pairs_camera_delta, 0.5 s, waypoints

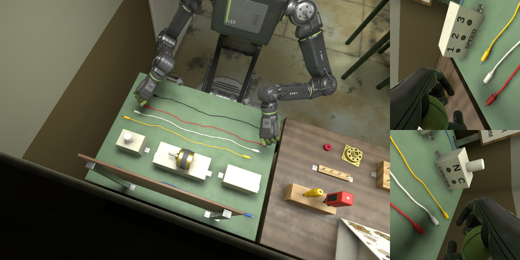R -252 -155 1091, -53 13 84, -34 87 -35, 17, tips 17 24 107, 17 68 108, 6 44 74, -10 40 66, -21 39 60. L 339 42 1024, 49 49 72, 36 -86 35, 17, tips 17 -24 107, 17 -68 108, 6 -44 74, -10 -40 66, -21 -39 60. Base. Camera 1057, 2 -37 -93

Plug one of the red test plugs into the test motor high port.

R: position x=+1 y=+10 z=+20 rotation rx=-0.9 ry=+1.9 rz=-1.2 grip=-6 thumb thumb_x=+1 thumb_y=+5 thumb_z=-2 index index_x=+1 index_y=-6 index_z=-2 middle middle_x=+0 middle_y=+0 middle_z=-2 ring ring_x=+0 ring_y=+0 ring_z=-2 little little_x=+0 little_y=+0 little_z=-2 | L: position x=+0 y=+8 z=+20 rotation rx=+0.5 ry=-2.2 rz=+0.9 grip=-7 thumb thumb_x=+0 thumb_y=-5 thumb_z=-2 index index_x=+1 index_y=+7 index_z=-2 middle middle_x=+0 middle_y=+0 middle_z=-2 ring ring_x=+0 ring_y=+0 ring_z=-2 little little_x=+0 little_y=-1 little_z=-2 | base forward=+0 left=+0 turn_left=+0.0
